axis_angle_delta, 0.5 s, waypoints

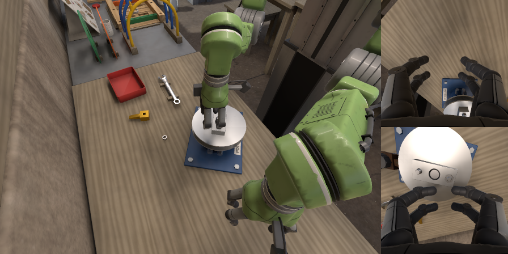R 403 40 967, 0 -1 -100, 41 91 0, 25, tips 19 -21 130, 18 20 131, -18 20 131, -18 -21 131. L 469 317 976, 0 0 -100, 78 -63 0, 62, tips 18 39 147, 18 -39 146, -18 -39 146, -18 39 146. Base. Camera 631 332 1416, -29 -52 -80, -88 48 0

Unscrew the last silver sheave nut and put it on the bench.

right position: -0.8 0.9 -0.4; rotation: 0.02 0.00 -1.00 19.4; gripper: 2.5; thumb: 0.0 0.0 0.0; index: 0.0 0.0 0.0; middle: 0.0 0.1 0.0; ring: 0.0 0.0 0.0
left position: 0.0 0.0 0.0; gripper: 6.2; thumb: 0.0 0.0 0.0; index: 0.0 0.0 0.0; middle: 0.0 0.0 0.0; ring: 0.0 0.0 0.0
base: 0.0 0.0 0.0
